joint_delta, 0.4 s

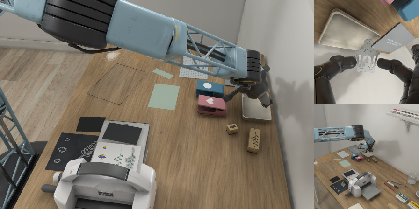R joints 25 89 52 67 -26 25 -125, 949 188 858, 30 60 -75, -61 72 33, 41, tips 0 -33 158, 30 103 172, 0 31 160, -30 103 172. Torso joints 692. Camera 735 -637 1557, -12 70 -70, 99 15 -1

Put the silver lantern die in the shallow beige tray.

R476528505448498508490485t500503499i500500500m500495498
